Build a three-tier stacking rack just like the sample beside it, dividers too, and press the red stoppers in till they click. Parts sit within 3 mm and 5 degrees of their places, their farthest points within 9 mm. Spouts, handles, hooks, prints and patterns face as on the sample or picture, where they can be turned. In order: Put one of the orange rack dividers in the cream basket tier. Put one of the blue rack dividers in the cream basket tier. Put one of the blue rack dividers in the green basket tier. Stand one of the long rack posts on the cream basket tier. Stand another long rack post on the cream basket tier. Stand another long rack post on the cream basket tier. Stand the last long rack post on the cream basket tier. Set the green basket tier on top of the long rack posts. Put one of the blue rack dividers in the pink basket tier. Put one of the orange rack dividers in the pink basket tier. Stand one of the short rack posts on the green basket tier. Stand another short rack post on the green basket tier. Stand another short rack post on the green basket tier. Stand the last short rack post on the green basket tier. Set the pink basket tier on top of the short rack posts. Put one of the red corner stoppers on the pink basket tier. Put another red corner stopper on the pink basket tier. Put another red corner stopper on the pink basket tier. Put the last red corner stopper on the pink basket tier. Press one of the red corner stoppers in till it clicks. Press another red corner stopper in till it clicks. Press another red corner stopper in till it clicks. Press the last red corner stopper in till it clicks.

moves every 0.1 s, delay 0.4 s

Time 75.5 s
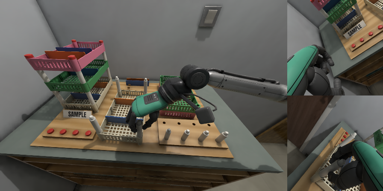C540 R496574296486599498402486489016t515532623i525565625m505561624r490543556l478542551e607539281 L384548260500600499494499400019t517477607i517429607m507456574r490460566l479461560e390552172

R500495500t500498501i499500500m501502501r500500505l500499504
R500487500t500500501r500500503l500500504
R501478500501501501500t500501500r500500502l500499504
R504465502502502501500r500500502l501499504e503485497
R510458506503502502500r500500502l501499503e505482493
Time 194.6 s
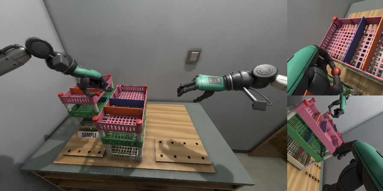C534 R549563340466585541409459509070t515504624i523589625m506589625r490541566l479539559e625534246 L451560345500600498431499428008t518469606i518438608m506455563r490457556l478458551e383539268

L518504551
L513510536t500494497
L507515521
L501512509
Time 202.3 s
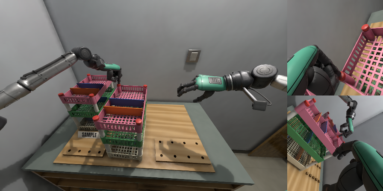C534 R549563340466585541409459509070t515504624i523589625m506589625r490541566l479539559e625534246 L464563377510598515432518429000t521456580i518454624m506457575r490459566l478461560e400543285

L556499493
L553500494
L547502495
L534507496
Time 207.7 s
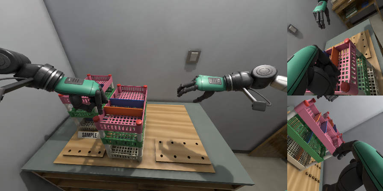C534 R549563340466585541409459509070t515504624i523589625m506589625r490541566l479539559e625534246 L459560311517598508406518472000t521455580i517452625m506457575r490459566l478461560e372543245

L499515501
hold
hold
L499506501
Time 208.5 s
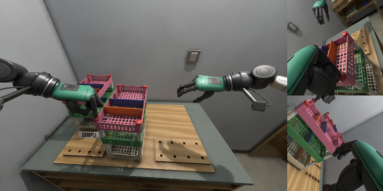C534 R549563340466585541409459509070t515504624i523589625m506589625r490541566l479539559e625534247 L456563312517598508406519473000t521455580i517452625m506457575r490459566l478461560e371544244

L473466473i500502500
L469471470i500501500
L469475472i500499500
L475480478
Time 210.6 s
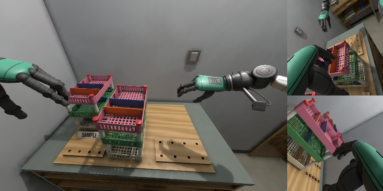C534 R549563340466585541409459509070t515504624i523589625m506589625r490541566l479539559e625534246 L438540295516598507405517472092t516507625i519400626m504398626r487404624l472413609e369535224

Ll499498499
hold
Ll500498499
hold
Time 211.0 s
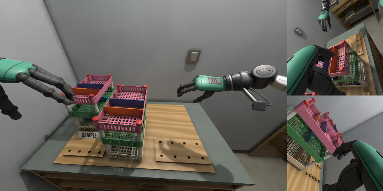C534 R549563340466585541409459509070t515504624i523589625m506589625r490541566l479539559e625534246 L438540295516598507405518472096t515512623i521394624m504394626r488394622l473398603e369535224

hold
hold
hold
hold
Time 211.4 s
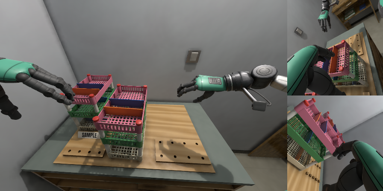C534 R549563340466585541409459509070t515504624i523589625m506589625r490541566l479539559e625534246 L438540295516598507405518472096t515512623i521394624m504394626r488394622l472396602e369535224

hold
hold
hold
hold
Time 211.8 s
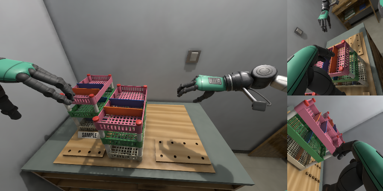C534 R549563340466585541409459509070t515504624i523589625m506589625r490541566l479539559e625534246 L438540295516598508405518472096t515512623i521394624m504394626r488394622l472395602e369535224

done
